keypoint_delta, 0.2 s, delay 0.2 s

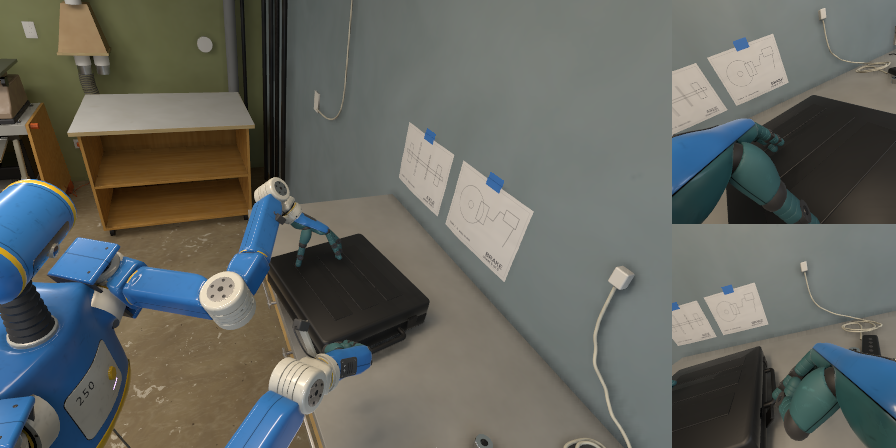R 77 679 570, -7 58 82, 100 5 5, 0, tips 21 44 81, 17 48 124, 6 44 75. L 10 705 886, 16 93 -34, -94 5 -32, 96, tips 15 12 123, 21 -106 124, 4 -106 125. Base. Camera 829, 5 55 83, 100 -8 0

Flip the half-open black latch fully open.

R555543545468507487467508493t501500500i500500501m500500500 L503539498493502508496504501
